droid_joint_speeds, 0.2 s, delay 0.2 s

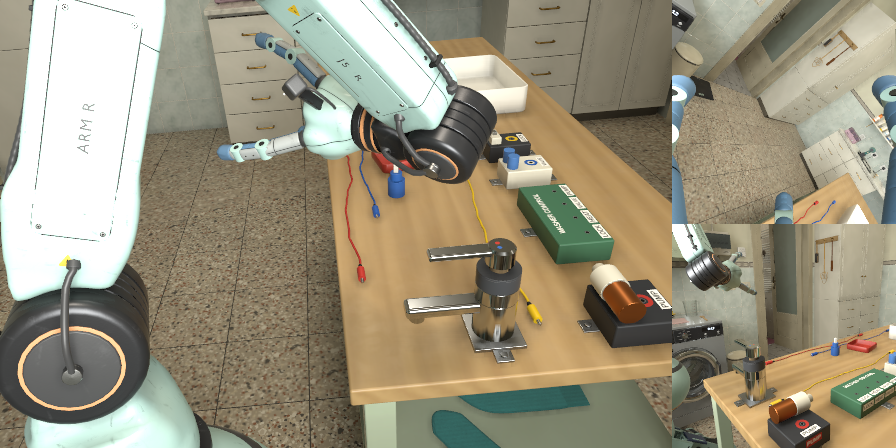R joints 91 15 126 65 113 -79, 188 -245 318, 84 53 -7, 53 -79 32, 142, tips 0 -82 147, 71 41 147, -71 41 147. Torso joints 246. Base. Camera -466 -112 562, 80 -26 -54, -35 -94 -7

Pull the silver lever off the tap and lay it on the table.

[0.02, 0.01, -0.01, -0.01, 0.01, -0.01, 0.00, 0.000, 0.000, 0.000, 0.000, 0.000, 0.000, 0.000, 0.000, 0.000, 0.000, 0.277, -0.042, -0.55]
